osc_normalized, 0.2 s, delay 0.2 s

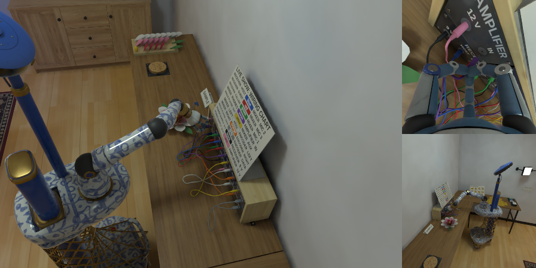R 750 120 129, 63 -26 -73, -1 -94 33, 1, tips 0 -10 133, 5 2 131, -7 5 134. Base. Camera 27 -902 1430, 38 56 -74, 86 -51 5

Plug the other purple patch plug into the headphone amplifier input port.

[0.018, -0.005, -0.008, 0.000, 0.000, 0.000, 1.00, 0.000, 0.000, 0.000, 0.000, 0.000, 0.000, 0.000, 0.000, 0.000, 0.000, 0.000, 0.000]
